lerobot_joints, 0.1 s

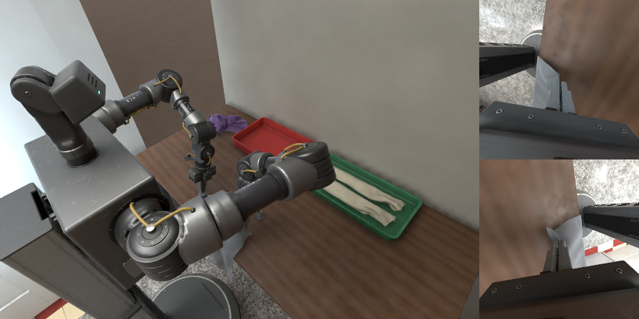R joints 91 15 -123 114 -58 3 95, 361 -137 904, -26 0 -97, -97 0 26, 2. L joints 91 15 -123 113 -58 3 95, 363 131 905, -26 0 -97, 97 0 -26, 2. Torso joints 833. Base. Camera 44 -563 1755, 45 57 -68, 72 -68 -9
{"right_j1.pos": 90.6, "right_j2.pos": 15.4, "right_j3.pos": -123.4, "right_j4.pos": 113.7, "right_j5.pos": -57.6, "right_j6.pos": 2.6, "right_j7.pos": 94.7, "right_grip.pos": 2, "left_j1.pos": 90.6, "left_j2.pos": 14.7, "left_j3.pos": -122.8, "left_j4.pos": 113.0, "left_j5.pos": -57.9, "left_j6.pos": 3.2, "left_j7.pos": 94.8, "left_grip.pos": 2, "t1.pos": 832.9, "forward.pos": 0.0, "left.pos": 0.0, "turn_left.pos": 0.0}

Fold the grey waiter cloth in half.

{"right_j1.pos": 90.6, "right_j2.pos": 15.4, "right_j3.pos": -123.4, "right_j4.pos": 113.7, "right_j5.pos": -57.7, "right_j6.pos": 2.6, "right_j7.pos": 94.8, "right_grip.pos": 3, "left_j1.pos": 90.6, "left_j2.pos": 14.7, "left_j3.pos": -122.8, "left_j4.pos": 113.1, "left_j5.pos": -58.0, "left_j6.pos": 3.1, "left_j7.pos": 94.8, "left_grip.pos": 2, "t1.pos": 833.0, "forward.pos": 0.0, "left.pos": 0.0, "turn_left.pos": 0.0}
